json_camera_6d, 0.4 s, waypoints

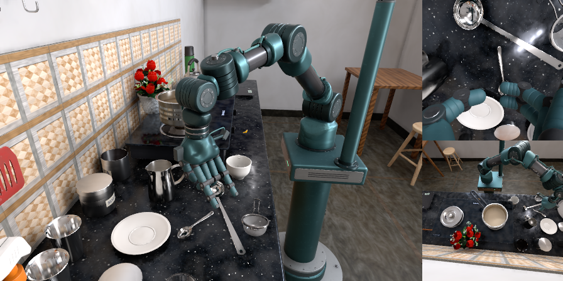R -35 117 748, 0 90 44, 69 32 -65, 18, tips 0 -19 129, 35 100 132, 12 17 131, -12 17 131, -35 101 131. Camera 545, 0 -90 -44
{"arm": {"position": [-0.035, 0.117, 0.748], "rotation": [0.723, -0.301, 0.622, 0.691, 0.316, -0.650], "gripper": 0.018, "thumb": [0.000, -0.019, 0.129], "index": [0.035, 0.100, 0.132], "middle": [0.012, 0.017, 0.131], "ring": [-0.012, 0.017, 0.131], "little": [-0.035, 0.101, 0.131]}}

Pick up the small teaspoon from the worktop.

{"arm": {"position": [-0.039, 0.214, 0.755], "rotation": [0.646, -0.337, 0.685, 0.763, 0.266, -0.589], "gripper": 0.022, "thumb": [0.000, -0.021, 0.129], "index": [0.035, 0.103, 0.129], "middle": [0.012, 0.019, 0.131], "ring": [-0.012, 0.019, 0.131], "little": [-0.035, 0.102, 0.130]}}
